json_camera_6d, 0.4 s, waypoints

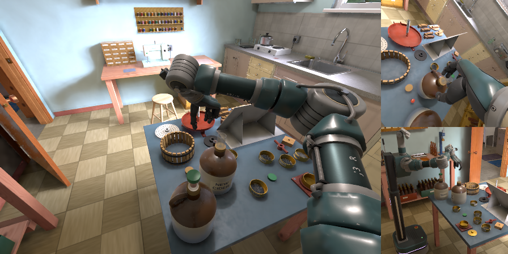R 40 -16 568, -3 81 58, 72 -38 57, 50, tips 15 14 124, 24 79 125, 6 79 125, -10 41 64, -21 39 58. Base. Camera 678, 0 -80 -60
{"arm": {"position": [0.040, -0.016, 0.568], "rotation": [-0.690, -0.441, 0.574, 0.723, -0.385, 0.573], "gripper": 0.050, "thumb": [0.015, 0.014, 0.124], "index": [0.024, 0.079, 0.125], "middle": [0.006, 0.079, 0.125], "ring": [-0.010, 0.041, 0.064], "little": [-0.021, 0.039, 0.058]}, "base": [0.000, 0.000, 0.000]}

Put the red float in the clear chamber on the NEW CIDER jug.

{"arm": {"position": [-0.025, -0.018, 0.557], "rotation": [-0.443, -0.523, 0.729, 0.896, -0.222, 0.385], "gripper": 0.049, "thumb": [0.015, 0.014, 0.124], "index": [0.024, 0.079, 0.125], "middle": [0.006, 0.079, 0.125], "ring": [-0.010, 0.041, 0.066], "little": [-0.021, 0.039, 0.059]}, "base": [0.000, 0.000, 0.000]}
